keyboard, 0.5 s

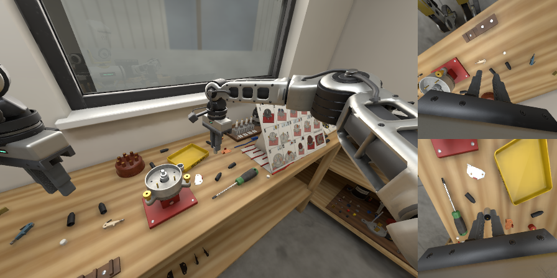R 26 301 449, 0 100 0, -59 0 81, 16. L -300 228 192, 0 100 0, -99 0 16, 25. Base. Head -18 31. Camera 414, 0 51 86, 100 0 0

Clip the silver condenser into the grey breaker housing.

R> a80 r32 s72 q16 x16
